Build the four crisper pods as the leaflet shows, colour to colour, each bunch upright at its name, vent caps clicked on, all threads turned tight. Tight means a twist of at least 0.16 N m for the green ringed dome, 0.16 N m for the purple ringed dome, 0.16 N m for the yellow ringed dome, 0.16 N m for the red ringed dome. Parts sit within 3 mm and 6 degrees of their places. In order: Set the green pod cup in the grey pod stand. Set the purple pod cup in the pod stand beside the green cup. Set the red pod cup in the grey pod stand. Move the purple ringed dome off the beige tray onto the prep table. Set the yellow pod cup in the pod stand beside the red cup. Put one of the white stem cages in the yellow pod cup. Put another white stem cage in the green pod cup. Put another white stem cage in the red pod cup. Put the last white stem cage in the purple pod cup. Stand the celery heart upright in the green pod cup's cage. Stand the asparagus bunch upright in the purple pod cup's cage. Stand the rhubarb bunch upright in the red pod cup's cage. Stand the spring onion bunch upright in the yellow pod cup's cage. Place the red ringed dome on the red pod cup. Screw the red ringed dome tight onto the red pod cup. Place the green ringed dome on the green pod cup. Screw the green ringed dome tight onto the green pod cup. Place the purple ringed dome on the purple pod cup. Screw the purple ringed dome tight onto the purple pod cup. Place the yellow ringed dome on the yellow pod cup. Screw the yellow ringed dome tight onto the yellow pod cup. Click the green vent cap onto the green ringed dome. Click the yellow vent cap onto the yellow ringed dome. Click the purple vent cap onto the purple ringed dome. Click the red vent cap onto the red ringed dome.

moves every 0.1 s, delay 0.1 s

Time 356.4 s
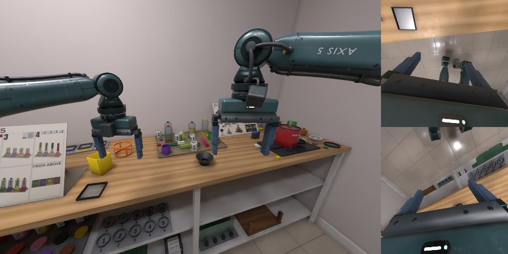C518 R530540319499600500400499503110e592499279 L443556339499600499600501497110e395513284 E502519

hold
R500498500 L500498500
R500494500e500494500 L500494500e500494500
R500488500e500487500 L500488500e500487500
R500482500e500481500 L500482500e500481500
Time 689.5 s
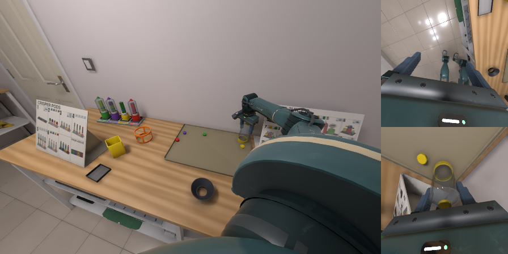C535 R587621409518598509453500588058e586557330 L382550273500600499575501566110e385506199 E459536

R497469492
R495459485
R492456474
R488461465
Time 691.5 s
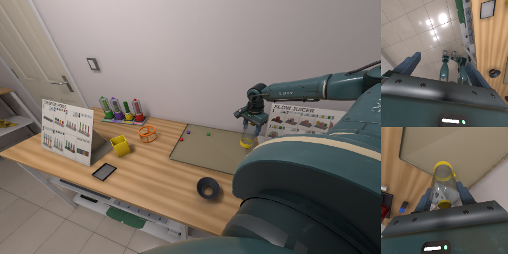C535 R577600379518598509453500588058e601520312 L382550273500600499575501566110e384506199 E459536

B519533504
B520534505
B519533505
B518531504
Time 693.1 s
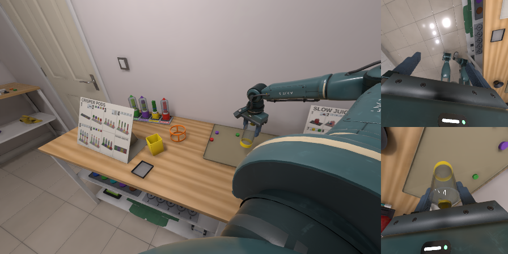C535 R577600379518598509453500588058e601520312 L382550273500600499575501566110e384506199 E459536

B548518508
B552520508
B556521509
B560523510
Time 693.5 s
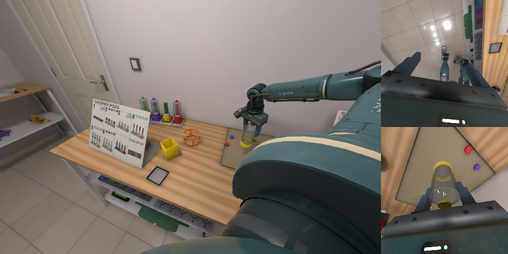C535 R577600379518598509453500588058e601520312 L382550273500600499575501566110e384506199 E459536

B563524510
B565525510
B566525511
B567526511
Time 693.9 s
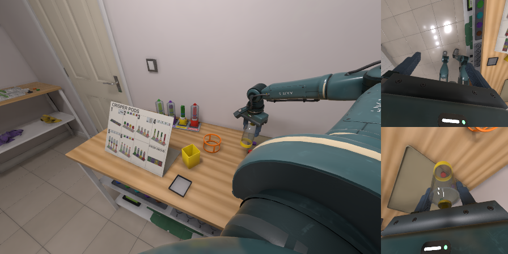C535 R577600379518598509453500588058e601520312 L382550273500600499575501566110e384506199 E459536

B568526511
B568525511
B566525511
B564524510
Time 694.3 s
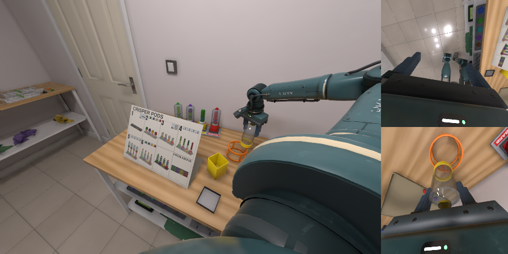C535 R577600379518598509453500588058e601520312 L382550273500600499575501566110e385506199 E459536

B562524510
B560523509
B556521509
B552519508
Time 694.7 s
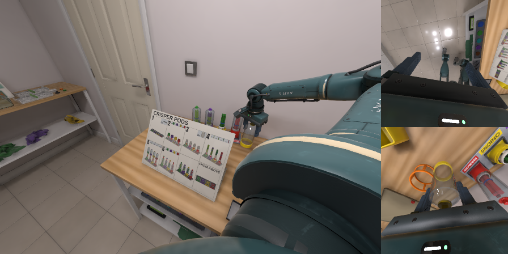C535 R577600379518598509453500588058e601520312 L382550273500600499575501566110e385506199 E459536

B547518508
B541516507
B536514506
B531511505
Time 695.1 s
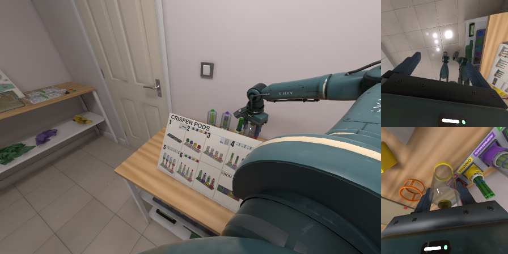C535 R577600379518598509453500588058e601520312 L382550273500600499575501566110e385506199 E459536

B525509504
B518506503
B511504502
hold
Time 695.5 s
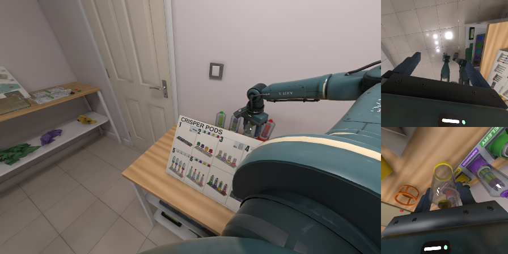C535 R577600379518598509453500588058e601520312 L382550273500600499575501566110e385506199 E459536

hold
hold
hold
hold
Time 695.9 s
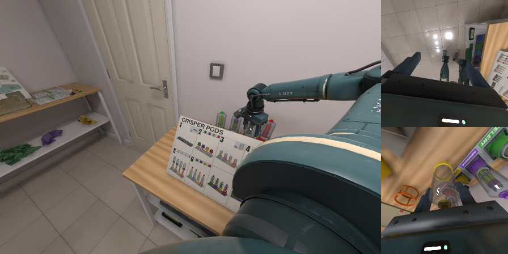C535 R577600379518598509453500588058e601520312 L382550273500600499575501566110e385506199 E459536

R500490501
R501478502500502500500
R505462508500506500500
R509452515500511500500
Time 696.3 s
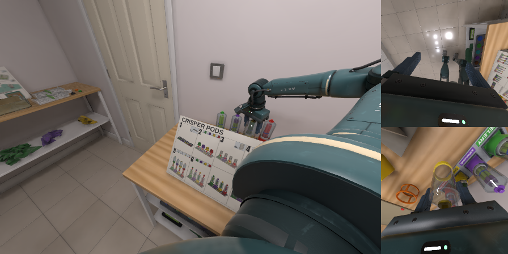C535 R578591380518598509456500590058e601518311 L382550273500600499575501566110e385506199 E459536

R513457522500516500500
R515467527500520499500
R515476528501521499500e491528524
R513485523501517499500e491528521
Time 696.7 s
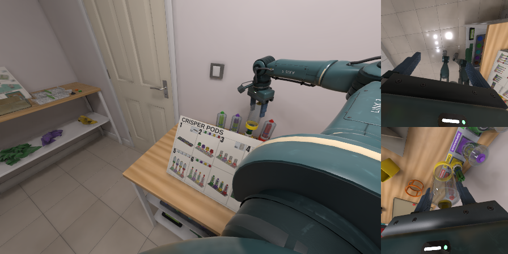C535 R583575391520598504482500598058e598524318 L382550273500600499575501566110e385506199 E459536

R511493518500514499500e489519517
R511496515500513499500e487501514
R511496515500512500500e484486512
R509495516501512500500e480478512
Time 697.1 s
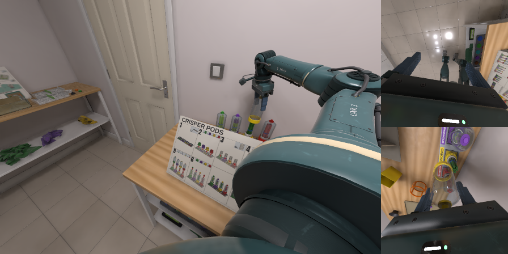C535 R589573398520598498505501600058e592526325 L382550273500600499575501566110e385506199 E459536

R508497517501512499500e475479514
R508505518501512499500
R509515518501512500500
R507517512500509500500
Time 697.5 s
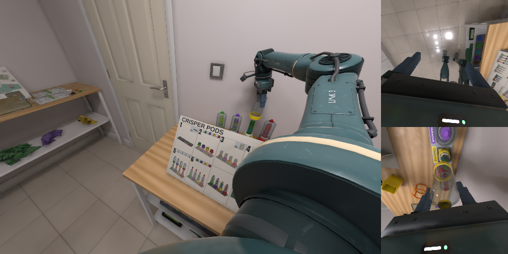C535 R592575405520598496521500598058e581521332 L382550273500600499575501566110e385506199 E459536

R503511504
R500504500
hold
hold
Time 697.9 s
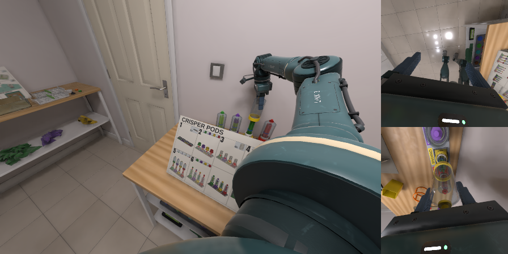C535 R593578406520598495524500597058e579522334 L382550273500600499575501566110e385506199 E459536

hold
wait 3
R499507498
R499515497
R499523498
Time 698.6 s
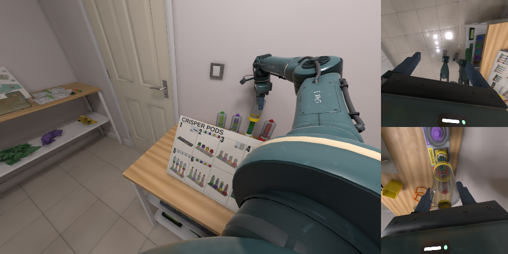C535 R593580405520598495524500597058e581523333 L382550273500600499575501566110e385506199 E459536

R499529500
R500533500
R500532500
R500527500
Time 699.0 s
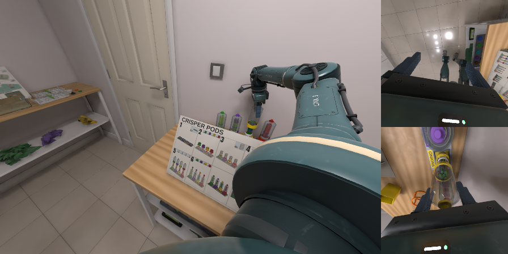C535 R592593405520598495524500597058e581527334 L382550273500600499575501566110e385506199 E459536

R500521500
R500513500
R500506500
R500502500
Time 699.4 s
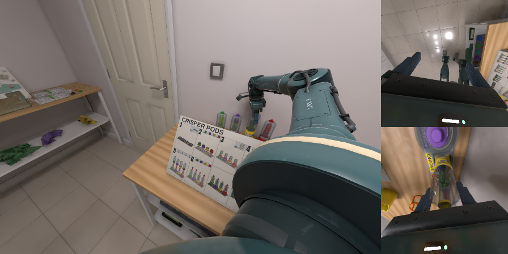C535 R592601405520598495524500597058e580529335 L382550273500600499575501566110e385506199 E459536

hold
hold
hold
hold
R499505501
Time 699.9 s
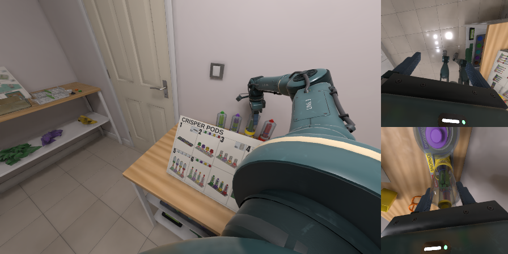C535 R592601405520598495524500597058e580530335 L382550273500600499575501566110e385506199 E459536

R499510501
R499512501
R500512501
R500510500
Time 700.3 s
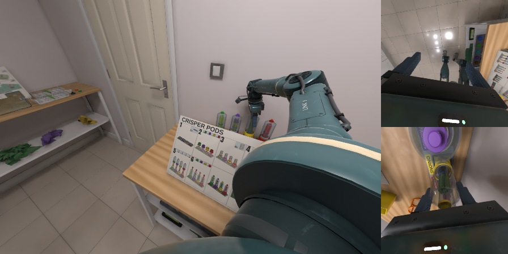C535 R592606406520598495524500597058e578531336 L382550273500600499575501566110e385506199 E459536

R500507500
hold
R500501500
hold
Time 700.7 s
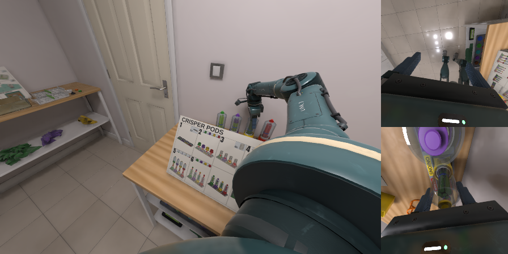C535 R592608406520598495524500597058e578532337 L382550273500600499575501566110e385506199 E459536

hold
R500500500500500500510
hold
hold
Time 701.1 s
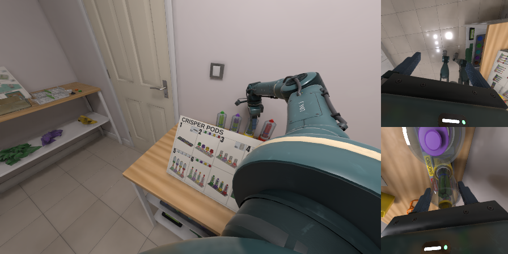C535 R592608406520598495524500597068e578532337 L382550273500600499575501566110e385506199 E459536

hold
R500500500500499500500
R499500501500492501500
R499500501500483503500
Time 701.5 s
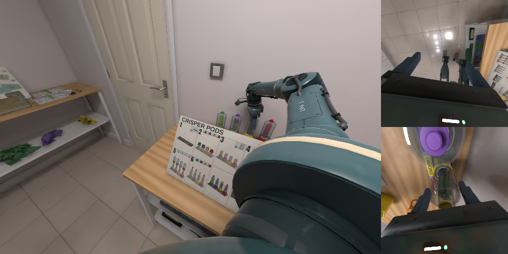C535 R592608406519598497516500599068e579532336 L382550273500600499575501566110e385506199 E459536

R500501501500469505500
R500501501500458507500
R498501501498452507500
R498501500497451507500
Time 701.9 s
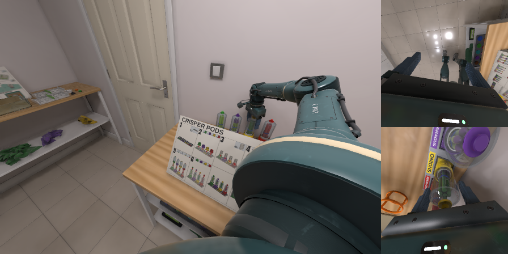C535 R591608406511599504463500593068e586534332 L382550273500600499575501566110e384506199 E459536

R498501500495451506500
R499501499495453505500
R499501499496463504500
R499500499497475502486
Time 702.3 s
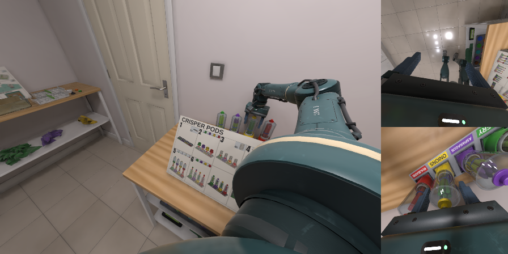C535 R591609406500600502414499551068e585535332 L382550273500600499575501566110e385506199 E459536

R500500500498487501500
R500500500499496500500
hold
hold
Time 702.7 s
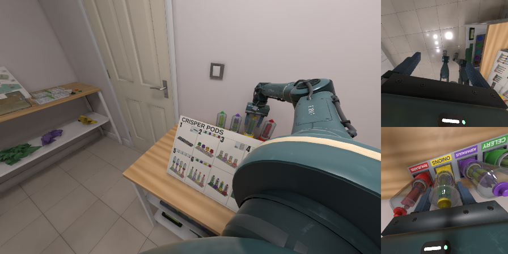C535 R591608406500600500409500541059e584535333 L382550273500600499575501566110e385506199 E459536

R501500500500500500495
hold
hold
R500501500500522500500
R500501500500543500500
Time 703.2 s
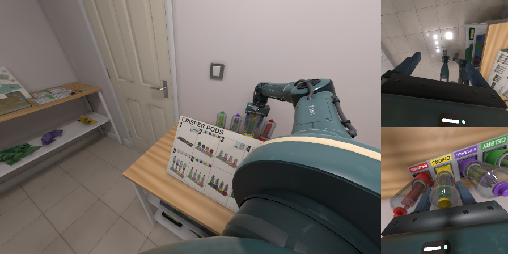C535 R591608406500600500410499544059e584535333 L382550273500600499575501566110e385506199 E459536

R500501499500551499500e502501498
R500501499500552499500
R501501499500552500500
R501501500500552500500
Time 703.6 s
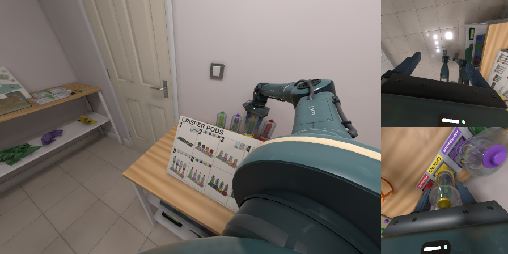C535 R591609406499600500475499597059e584535333 L382550273500600499575501566110e385506199 E459536

R501501500500552499500
R501501500500552499500
R501501499500552499500
R501501499500552500500
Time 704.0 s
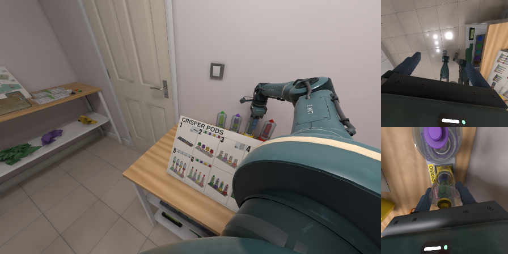C535 R591609406499600500541500591059e583534334 L382550273500600499575501566110e385506199 E459536

R501501500500552500500
R500502500500548499510
R500502500500530499508
R500500501500511500500
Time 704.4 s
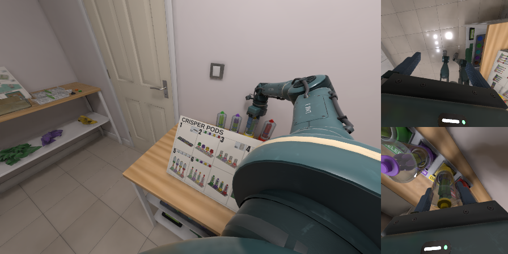C535 R591609406500600500591500542067e582533334 L382550273500600499575501566110e385506199 E459536

R500499501500502500500
R499499500500496500500
R500500500500477500500
R500500500500456500500
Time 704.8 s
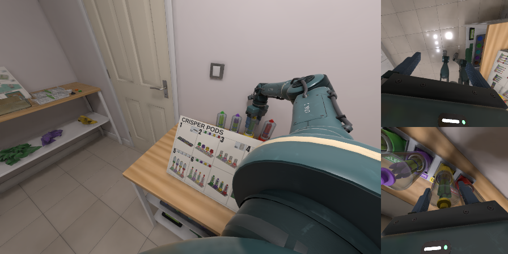C535 R591609406499600500586500551067e582533334 L382550273500600499575501566110e385506199 E459536

R500500500500446500500
R500500500500444500500
R500500500499444500500
R500500500499444500500
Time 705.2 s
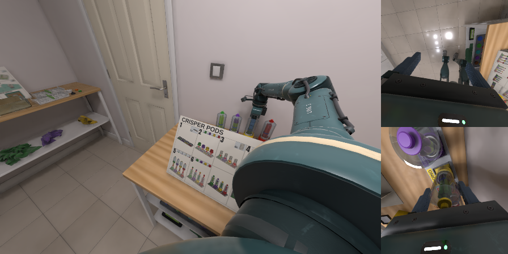C535 R591609406500600500531500595067e583534334 L382550273500600499575501566110e385506199 E459536

R500500500500444500500e504504499
R500500500500444501496
R500501499500444500500
R499500500500448500500
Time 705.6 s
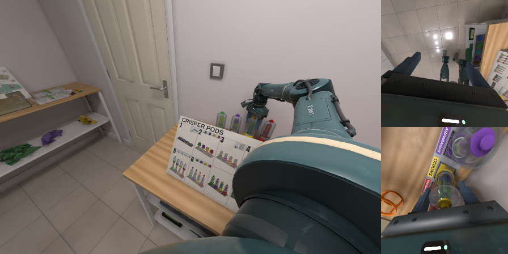C535 R591609406500600500451500587063e584535333 L382550273500600499575501566110e384506199 E459536

R500499500500467500500
R500500500
hold
R500500500500500500492
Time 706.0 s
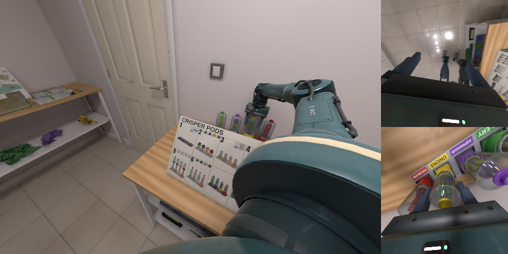C535 R591609406500600501421500561063e584535333 L382550273500600499575501566110e385506199 E459536

hold
hold
hold
R500500500499500500496
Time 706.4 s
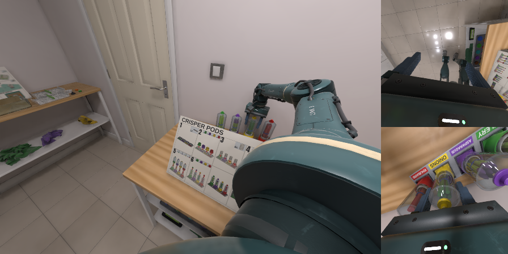C535 R591609406500600501421499561058e584535333 L382550273500600499575501566110e385506199 E459536

hold
R500501500500504500500
R500501500500523500500
R501501500500544500500
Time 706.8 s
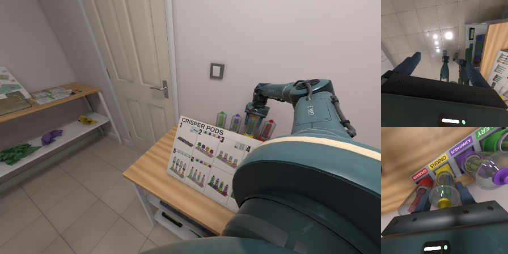C535 R591609406500600500437500578058e583535334 L382550273500600499575501566110e385506199 E459536

R501501500500554500500e501501498
R501501500500556499500
R501501500500556499500
R501501500500556499500
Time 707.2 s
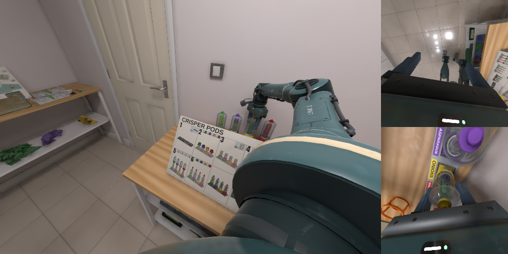C535 R591609406499600500505500600058e583535334 L382550273500600499575501566110e385506199 E459536

R500501499500556499500
R500502499500556499500
R501502500500557500500
R501502500500553500510
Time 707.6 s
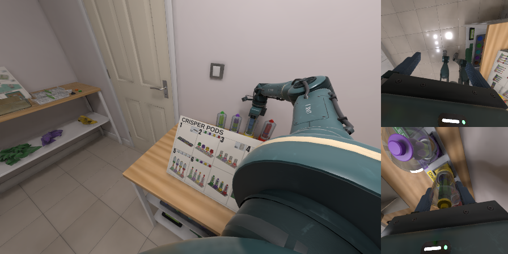C535 R591609406499600500583501556059e582534334 L382550273500600499575501566110e385506199 E459536

R500502500500533499500
R499500500
hold
R500500500500496500500
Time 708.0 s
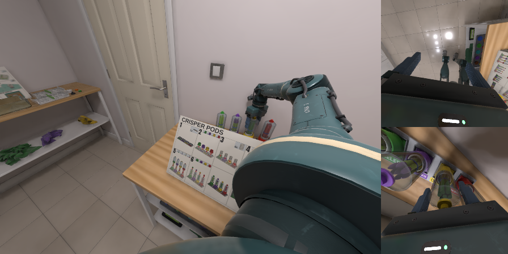C535 R591610406500600500592500539068e582533334 L382550273500600499575501566110e385506199 E459536

R500500500500477500500
R500500500500456500500
R500500500500446501500
R500500500499444501500
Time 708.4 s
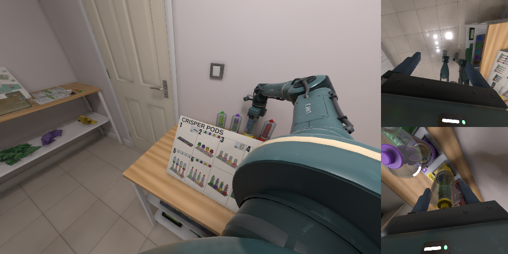C535 R591610406500600500559500581068e583534334 L382550273500600499575501566110e385506199 E459536

R501500500499444500500
R500500501500444500500
R500500500500444500500
R500500500500444500496e504505499
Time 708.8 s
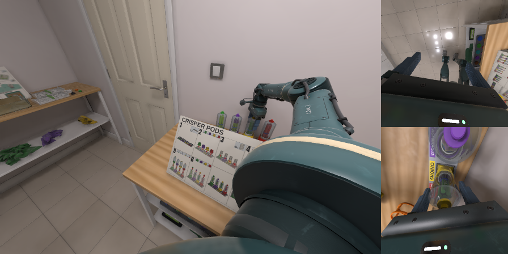C535 R591610406500600500480500598068e583534334 L382550273500600499575501566110e385506199 E459536

R500500500500444500500
R500500500499449500500
R499500500499467500500
R500500500
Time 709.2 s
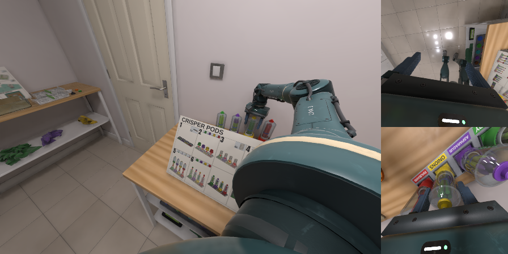C535 R591610406500600500422500563064e583536334 L382550273500600499575501566110e385506199 E459536

hold
R500500500500500500491
hold
hold
